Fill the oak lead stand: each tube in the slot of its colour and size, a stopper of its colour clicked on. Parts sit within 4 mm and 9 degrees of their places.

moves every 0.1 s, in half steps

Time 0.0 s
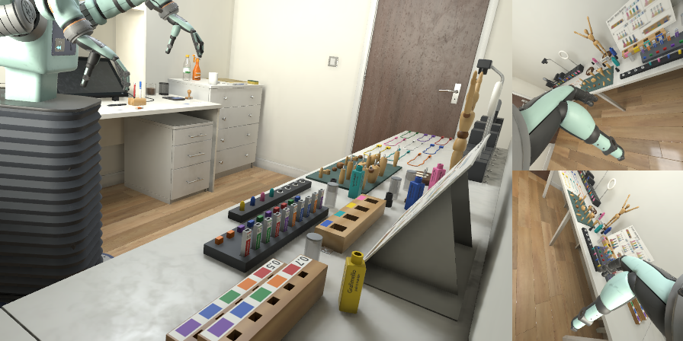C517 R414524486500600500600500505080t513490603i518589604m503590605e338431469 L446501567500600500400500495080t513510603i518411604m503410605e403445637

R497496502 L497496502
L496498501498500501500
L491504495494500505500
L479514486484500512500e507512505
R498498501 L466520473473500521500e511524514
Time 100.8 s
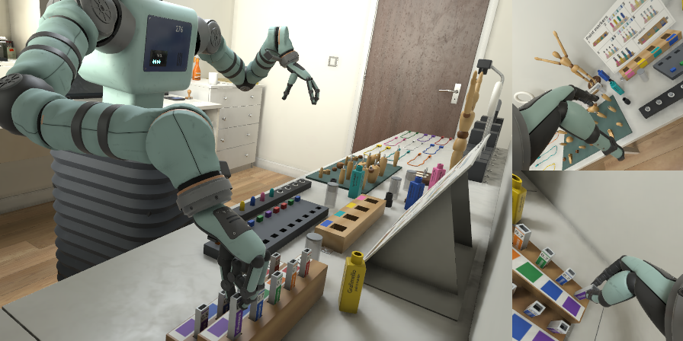C517 R504567347499600500580500440000t513530604i514548605m506538552e419523393 L541528558500600500409500541080t513510603i518411604m503410605e495521628

R499516498504498502500t502508497i501493498
R497510500t500503499i500498499
R498504501t500499500i500501500
Rt500498500
R498494501t500498500i500501500
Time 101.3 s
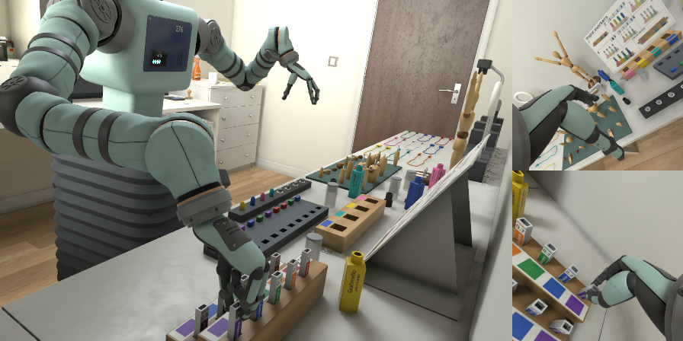C517 R504570347498600501581502441003t513528604i514550606m506538552e420523394 L541528558500600500409500541080t513510603i518411604m503410605e495521628

R498484501t500498500i500502500
R498472504t500496500i500505500m500500501
R496460521i499504500m500500502
R492456545m500498506
R486474570500498500500i499501500m500499507
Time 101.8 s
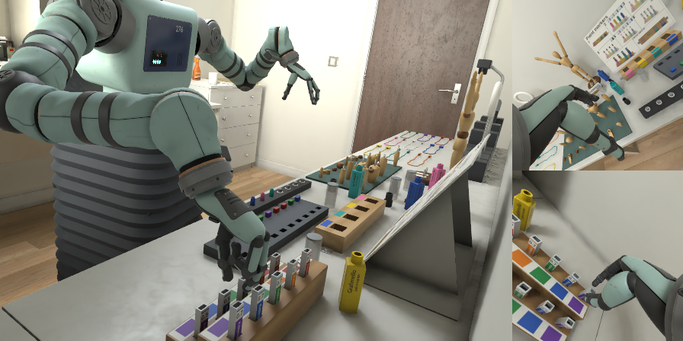C517 R503562354498600500581501441008t513524604i513554606m506537556e417521392 L541528558500600500409500541080t513510603i518411604m503410605e495521628

R484498592
R483514600502498499500m499500504
R484522599
R484526599
R483526600500498500500m500500501
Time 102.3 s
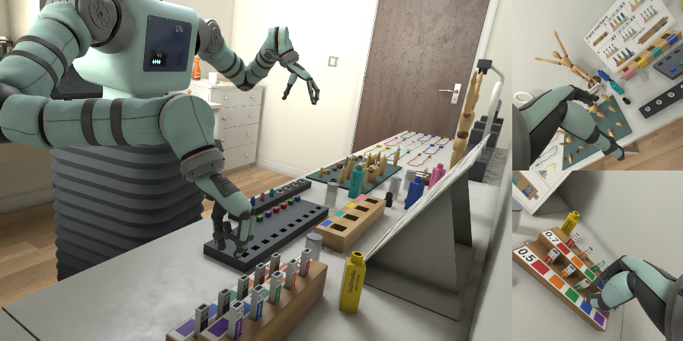C517 R499567380499600500581501442008t513524604i513554606m505536561e407527395 L541528558500600500409500541080t513510603i518411604m503410605e495521628

R481524599
R483526598502498499500
R483526598
R483524598
R483526598500498500500
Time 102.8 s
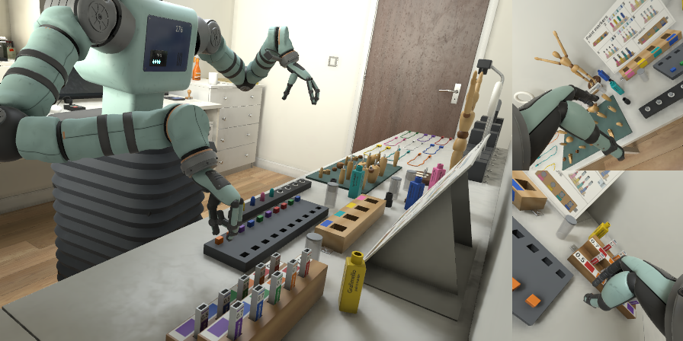C517 R495574407500600500582500443009t513524604i513554606m505536562e403537403 L541528558500600500409500541080t513510603i518411604m503410605e495521628

R485526594
R488524576
R489522554
R494518528
R498512507
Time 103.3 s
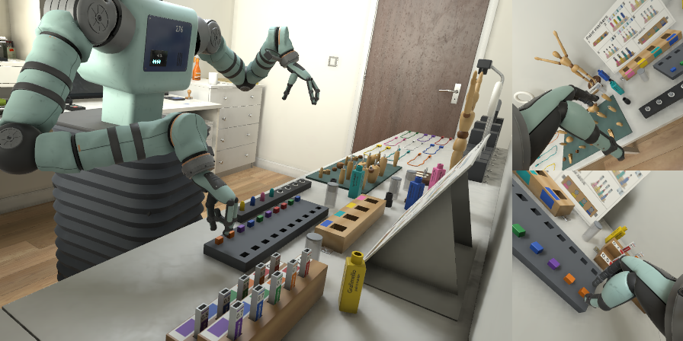C517 R493581422500600500582500443009t513524604i513554606m505536562e403546412 L541528558500600500409500541080t513510603i518411604m503410605e495521628

hold
hold
hold
hold
R497504500
R497512500500498500500t499503500i500496500
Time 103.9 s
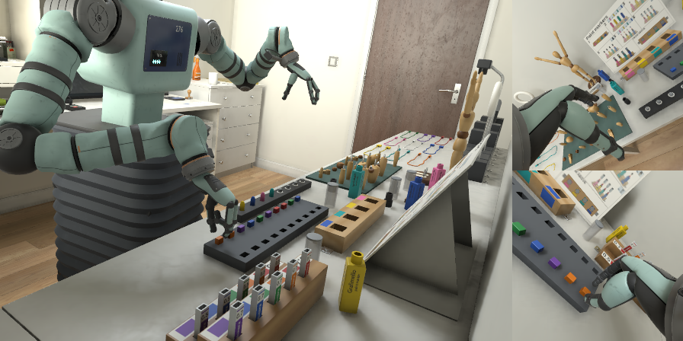C517 R493582422500600500582500443009t513524604i513554606m505536562e403546412 L541528558500600500409500541080t513510603i518411604m503410605e495521628

R497516500t500505500i501494500
R497516500i501494500
R497512500t500505500i501494500
R498506501t500504500i501494500
Rt500502499i500496498
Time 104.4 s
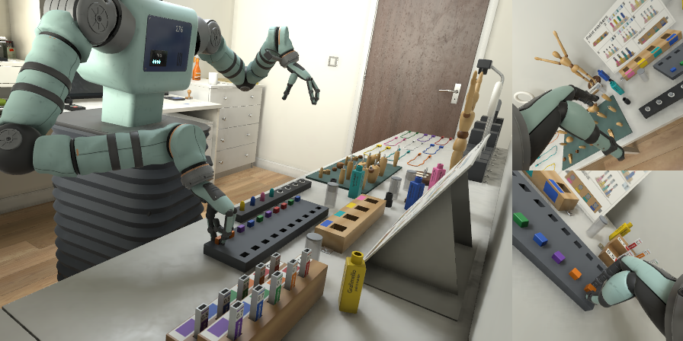C517 R493586422500600500583500444001t513529605i514548606m505536562e402546413 L541528558500600500409500541080t513510603i518411604m503410605e495521628

Rt501506498i501493497m500500499
Rt501510496i502489495m500500497
hold
R497498500t501511497i502489496m500500497
Rm500500497
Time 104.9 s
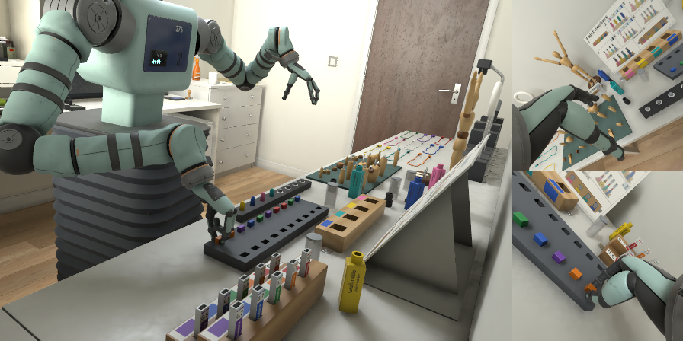C517 R493586422500600500583500444000t513530604i514547606m505536559e402546413 L541528558500600500409500541080t513510603i518411604m503410605e495521628

R498496501
R498486501m500500497
R500474497
R514464476
R530458451499502498500i501488496m500500498
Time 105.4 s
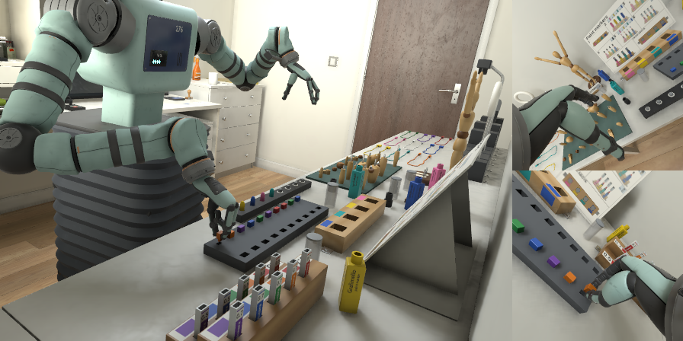C517 R494581420500600500583500444000t513530604i514548606m505537555e404545411 L541528558500600500409500541080t513510603i518411604m503410605e495521628

R542456434500502497500e535470464
R549458423e540464461
R551458419500502500500m500501499e544464465
R551458419499502498500
R551458419500502497500
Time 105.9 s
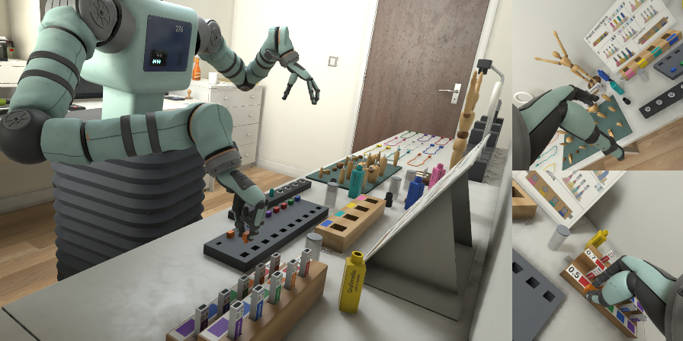C517 R508571399500600500582500443000t513530605i513547606m505537553e415536402 L541528558500600500409500541080t513510603i518411604m503410605e495521628

R551460419500502497500
R551460419
R549464423499502498500
R540474438
R530484454499502498500
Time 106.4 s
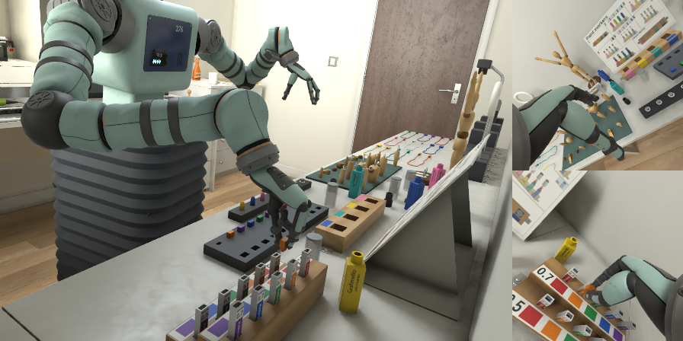C517 R521562378501600501581500441000t513530605i513547606m505538553e428528398 L541528558500600500409500541080t513510603i518411604m503410605e495521628

R514496476
R502502493
R498502501
R498500501
hold
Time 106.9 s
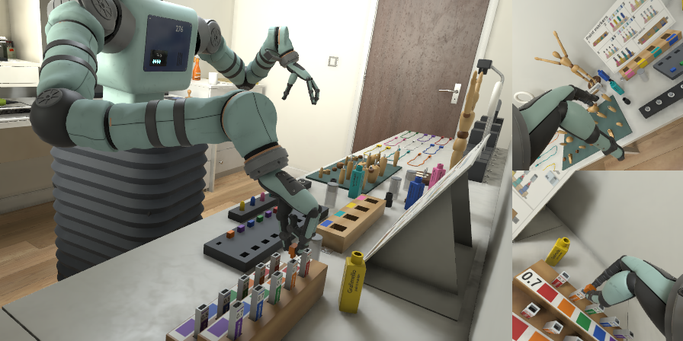C517 R523562375502600501581499441000t513530605i513547606m505538553e430527398 L541528558500600500409500541080t513510603i518411604m503410605e495521628

hold
R497500500
R499502498
R500504500
R498506501
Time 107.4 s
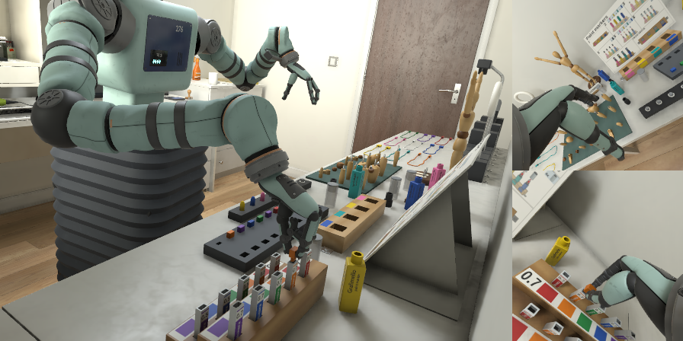C517 R524563375502600500581499441000t513530605i513547606m505538553e430527398 L541528558500600500409500541080t513510603i518411604m503410605e495521628

R498506501
R498506501
hold
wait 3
R497498500t501505498i501494498
Rt501500500i500499500
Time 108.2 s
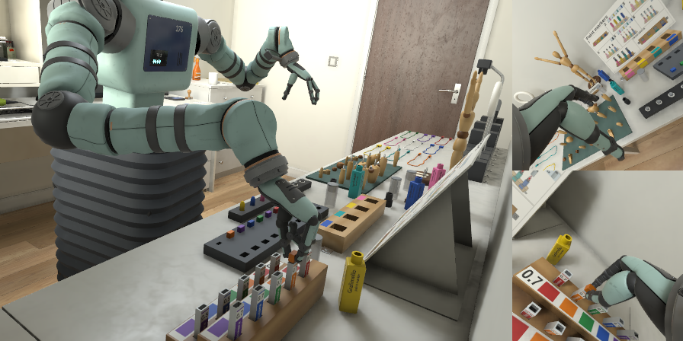C517 R524565375502600500581499441000t513529605i513547606m505538553e430528398 L541528558500600500409500541080t513510603i518411604m503410605e495521628

R498498501t500499500i500501500
Rt500499500i500502500
Rt500498500i500502500
Rt500497500i500503500
Rt500495500i499506500m500500502
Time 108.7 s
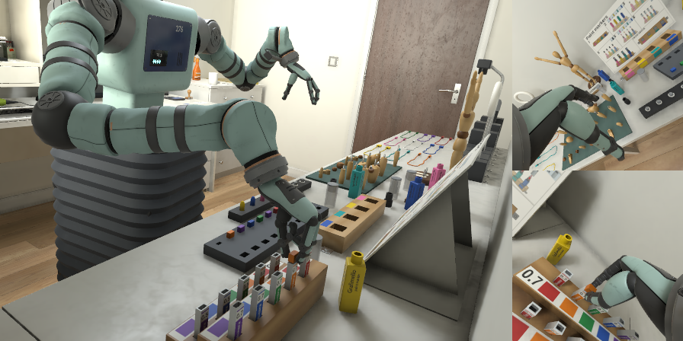C517 R524565375502600500581499441005t513526605i513550606m505538553e430528399 L541528558500600500409500541080t513510603i518411604m503410605e495521628

Rt500497500m500497504
Rt500499500m500499506
Rm500500503
Rm500500502
Ri500499499m500500502
hold
Rm500500502
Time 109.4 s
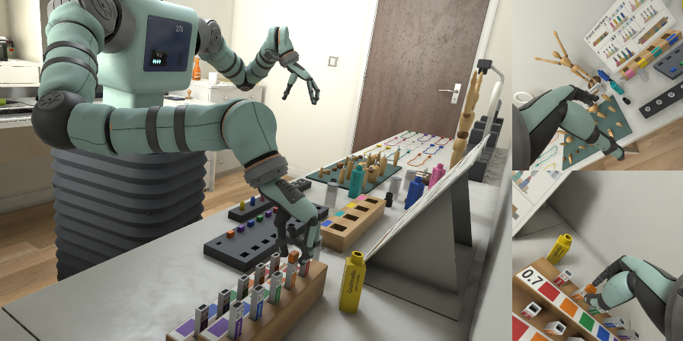C517 R524565375502600500581499441009t513524605i513555605m505536560e430528399 L541528558500600500409500541080t513510603i518411604m503410605e495521628

R497490500m500500502
R497480500
R493468511
R485458527m500501501
R476470550
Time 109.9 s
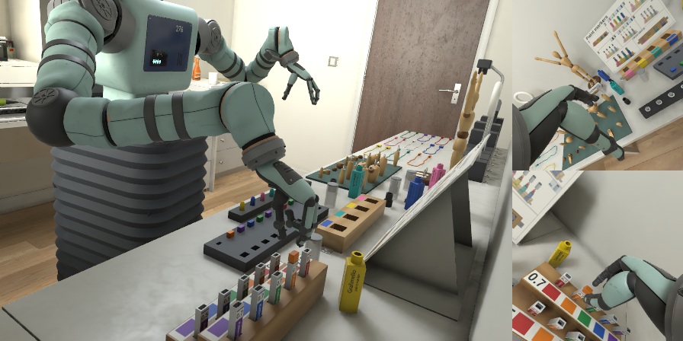C517 R522558379502600500581498441009t513524605i513555605m505536562e429527397 L541528558500600500409500541080t513510603i518411604m503410605e495521628

R465498571500498500500
R459520583
R459530586501498502500
R460536585
R460538585501498502500
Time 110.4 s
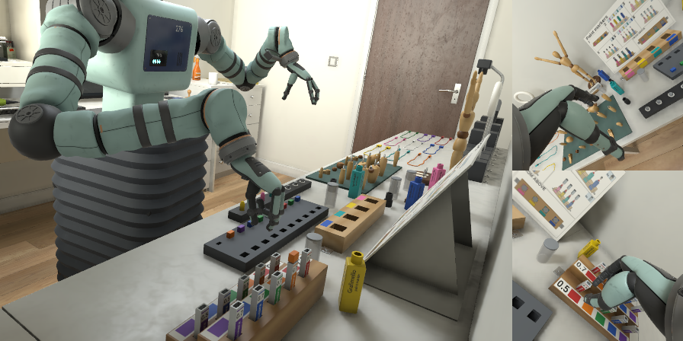C517 R511566401502600500581499442009t513524605i513555605m505536562e420534401 L541528558500600500409500541080t513510603i518411604m503410605e495521628

R460536585501498502500
R459536583500498503500
R459538583
R461538579
R466534570501498502500
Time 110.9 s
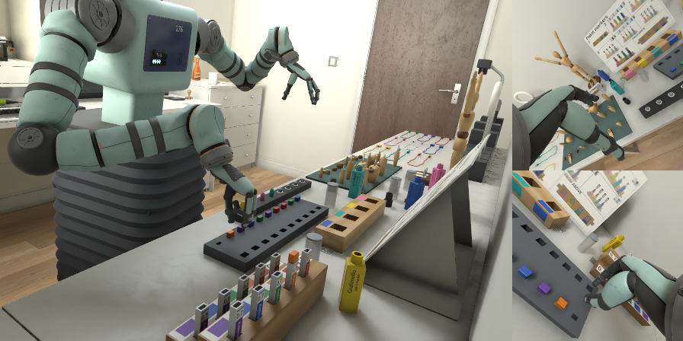C517 R501576424501600500582499443009t513524605i513555605m505536562e413545410 L541528558500600500409500541080t513510603i518411604m503410605e495521628

R474530554
R482524532
R493514513e497502502
R497508502
hold
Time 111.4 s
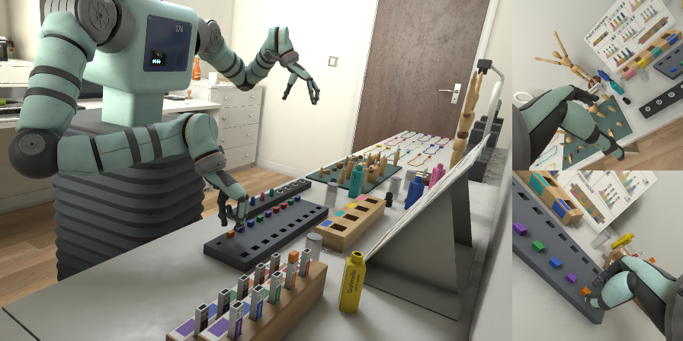C517 R498581430500600500583500444009t513524605i513555605m505536562e410548414 L541528558500600500409500541080t513510603i518411604m503410605e495521628

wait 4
R499498498
hold
hold
hold
R499504498
R498510497t500504500i500498500
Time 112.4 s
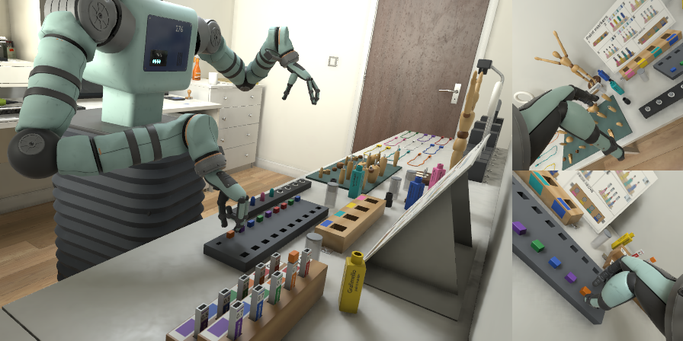C517 R498582430500600500583500444009t513524605i513555605m505536562e410548414 L541528558500600500409500541080t513510603i518411604m503410605e495521628

R496514498t500506500i500496500
R497516500499498498500t500506500
R500512500t500506500i501496500
R498506501500500500500t500505500i501495500
Rt500501499
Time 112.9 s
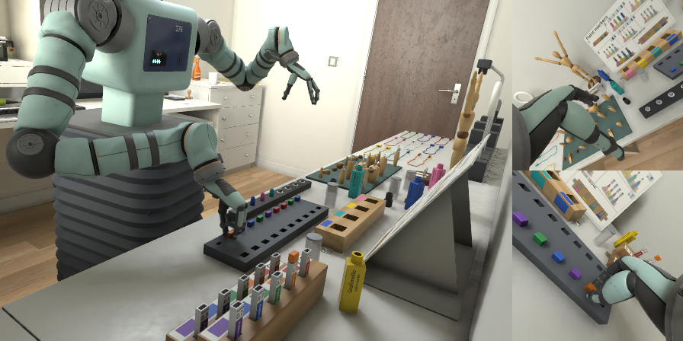C517 R498586430500600500583500444000t513530605i513550606m505537562e409548414 L541528558500600500409500541080t513510603i518411604m503410605e495521628

Rt500503499i500498500
Rt501507498i501494498m500500499
Rt501512496i501491496m500500497
Rt501513496i501490496
R499498498i501490496m500500497
R499496498m500500497
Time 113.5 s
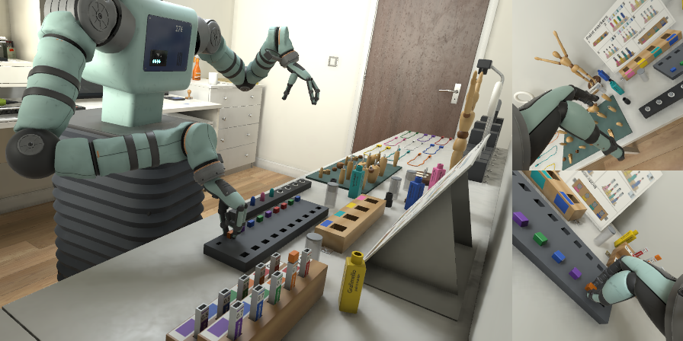C517 R498586430500600500583500444000t512531605i513549605m505537559e409548414 L541528558500600500409500541080t513510603i518411604m503410605e495521628

R499486498
R501474494
R508466471m500500497
R517462441
R521464417
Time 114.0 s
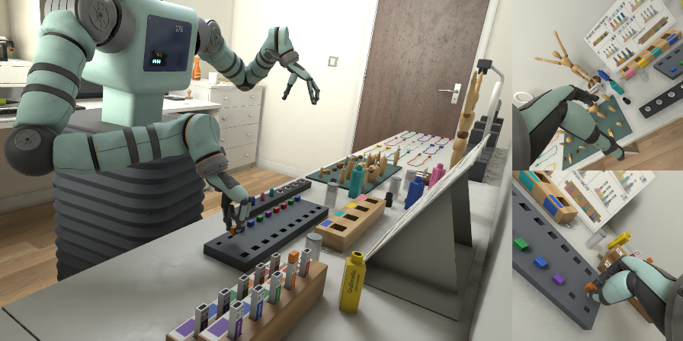C517 R500579423500600500583500444000t512532605i513549605m506537555e411545411 L541528558500600500409500541080t513510603i518411604m503410605e495521628

R527466405i502489496m500500498e512454450
R529466401
R526466401
R526468401499502498500
R527470405
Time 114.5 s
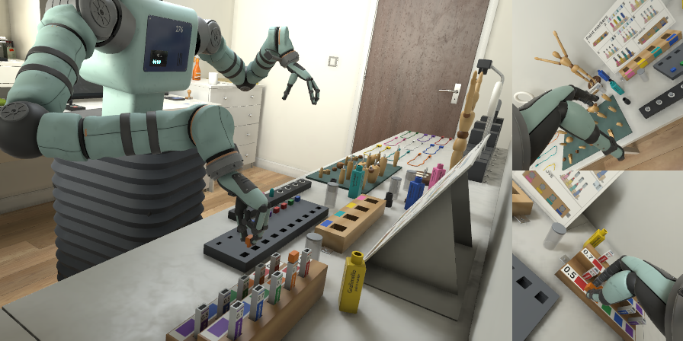C517 R508571396500600500583500444000t512532605i513549605m506537553e414533399 L541528558500600500409500541080t513510603i518411604m503410605e495521628

R522478421
R517488441499500498500
R508500468
R500504490
hold
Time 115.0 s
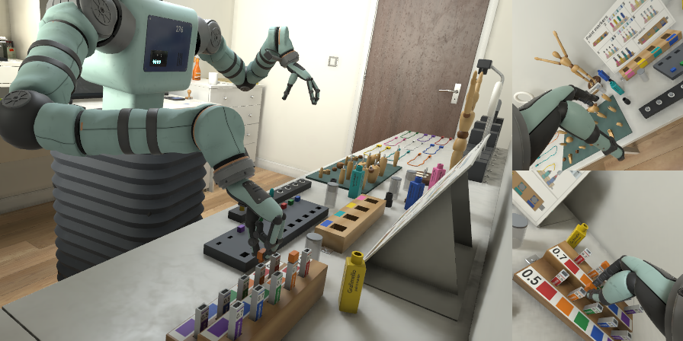C517 R512569382501600500583499444000t512532605i513549605m506537553e418529397 L541528558500600500409500541080t513510603i518411604m503410605e495521628

R497500502
hold
hold
R500498503500504500500
R500500503500508500500
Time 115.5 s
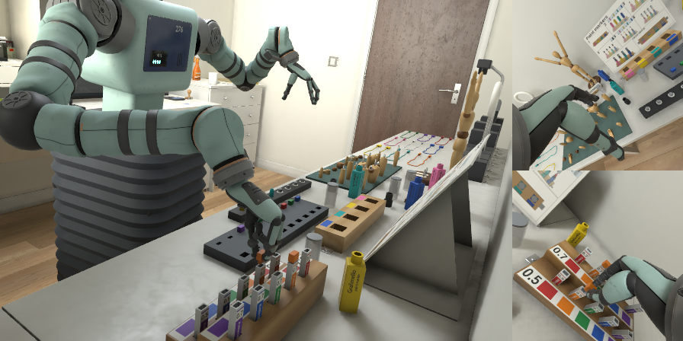C517 R512570383501600500582499442000t512532605i513549605m506537553e418529397 L541528558500600500409500541080t513510603i518411604m503410605e495521628

R498502501
R498502501
R498502501
R498504501
R497506500
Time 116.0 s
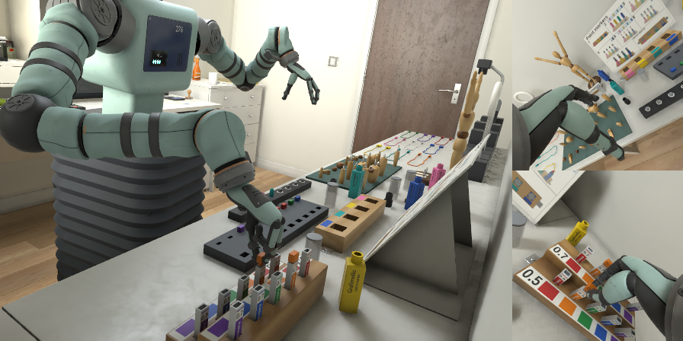C517 R512571383501600500580499441000t512532605i513549605m506537553e418530398 L541528558500600500409500541080t513510603i518411604m503410605e495521628

R497506500
hold
hold
Rt503511496m500501499
hold
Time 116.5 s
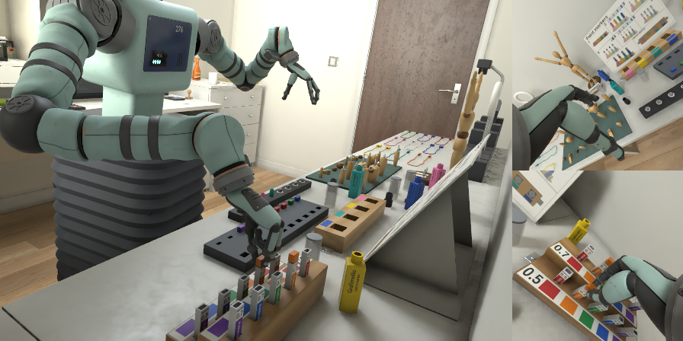C517 R512573383501600500580499441000t512532605i513549605m506537553e418531398 L541528558500600500409500541080t513510603i518411604m503410605e495521628

Rt502509497i501492497
R498498501t500503499i501497499m500499500
Rt499500500i500501500m500499501
Rt499499500i500501500
Rt499498500i499501500
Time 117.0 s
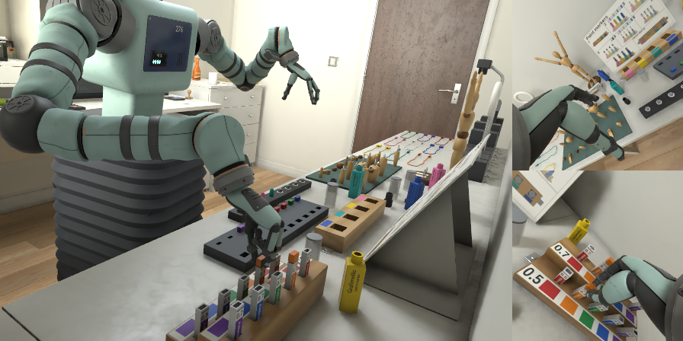C517 R512573383501600500580499441001t513531605i513551605m506537553e418531398 L541528558500600500409500541080t513510603i518411604m503410605e495521628

Rt500497500i500502500
Rt500493500i500505500m500500501
Rt500494500i500504500m500500503
Rt500496500i499501500
Rm500500505
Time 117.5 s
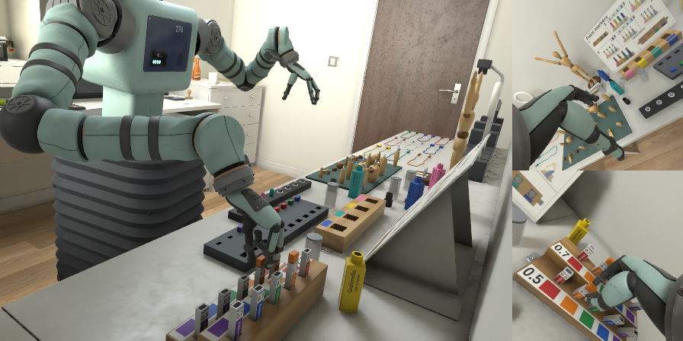C517 R512573383501600500580499441009t512524605i513556605m506537556e418531398 L541528558500600500409500541080t513510603i518411604m503410605e495521628

Ri500499500m500501504
hold
R500494500m499500502
R498486501m499500502
R497476505
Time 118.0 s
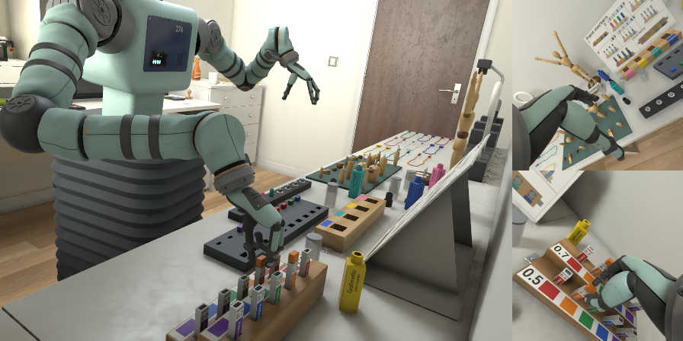C517 R512572383501600500580499441009t512524605i513555606m505537560e418530398 L541528558500600500409500541080t513510603i518411604m503410605e495521628

R493470526
R489472554m500500501
R485490578500498500500
R485506594
R484516599
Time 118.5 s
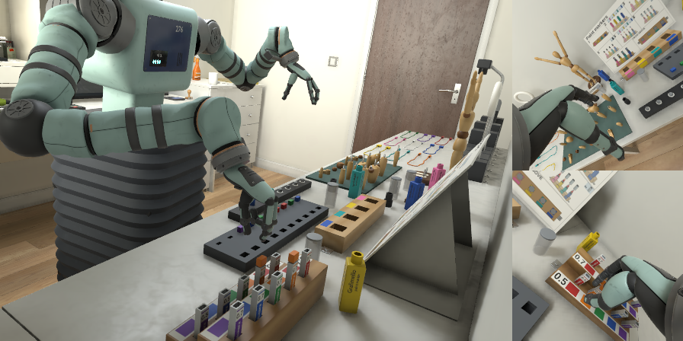C517 R509568399501600499581499441009t512524605i513555606m505537562e417534400 L541528558500600500409500541080t513510603i518411604m503410605e495521628

R483518600501498502500
R481520599
R483520598501498502500
R483522598e509536541
R484524592500498500500
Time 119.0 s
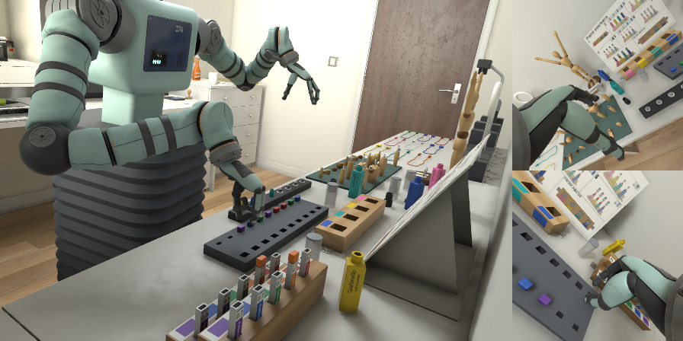C517 R505574426500600499582500442009t512524605i513555606m505537562e418545411 L541528558500600500409500541080t513510603i518411604m503410605e495521628

R487526571
R492530547503498500500
R495524522
R497514505
hold
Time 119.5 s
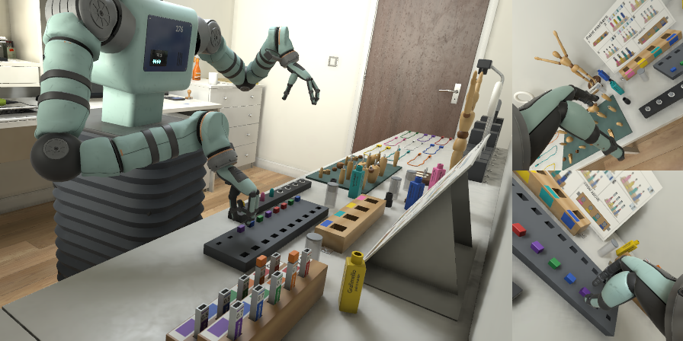C517 R504581438500600500582500443009t512524605i513555606m505537562e418549417 L541528558500600500409500541080t513510603i518411604m503410605e495521628

hold
hold
R499504498
R499512498t500504500i500497500
R497516500t500506500i500495500
